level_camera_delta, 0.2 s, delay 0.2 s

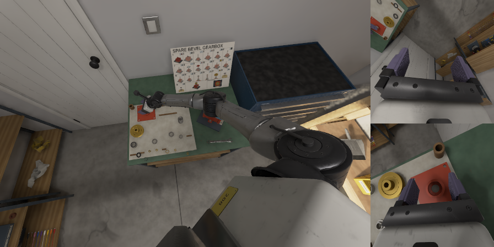R -284 725 408, -74 67 8, 10 0 99, 67. L -510 195 -105, 0 100 0, -71 0 -71, 94. Base. Head -45 68. Camera 1628, 0 93 37, 100 0 0

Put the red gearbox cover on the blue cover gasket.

R500514500500500500500 L500500500 B500500500
